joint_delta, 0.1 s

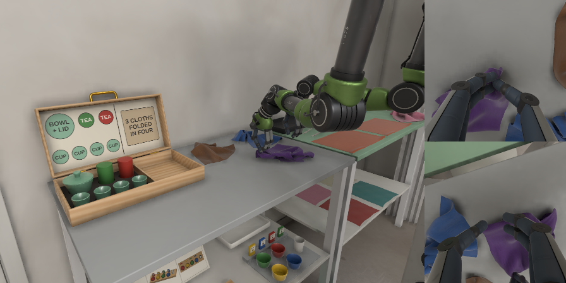R joints -10 0 99 -14 -60 -158, 525 -166 921, 0 0 -100, -99 16 0, 26, tips 0 -22 146, 12 21 147, -12 21 147. L joints -27 4 89 -25 -61 -139, 518 46 898, 1 0 -100, 99 15 1, 0, tips 0 4 145, 12 -6 146, -12 -7 147. Torso joints 768. Base. Camera -204 841 1290, 76 -57 -32, -60 -80 -1

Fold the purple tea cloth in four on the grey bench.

R470523449498533503499t500500500i500500499m500500500 L500500500500500500501t500477486i500518491m500518491 B500500500
